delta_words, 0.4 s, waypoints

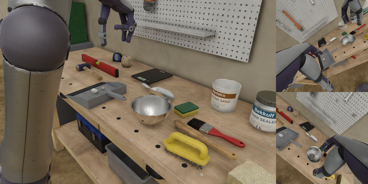R -70 148 674, -6 100 0, 67 4 74, 74, tips 17 6 137, 27 97 138, 6 97 138, -11 31 88. L -353 119 735, 0 100 0, -68 0 -74, 106, tips 17 12 136, 28 -115 137, 5 -116 138, -18 -116 134. Camera 516, 0 44 90, 100 0 0

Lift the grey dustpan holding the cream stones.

R left 15 down 51 away 78 tipleft 5 close 17t500507500i499491500m500491500r500500501 L right 0
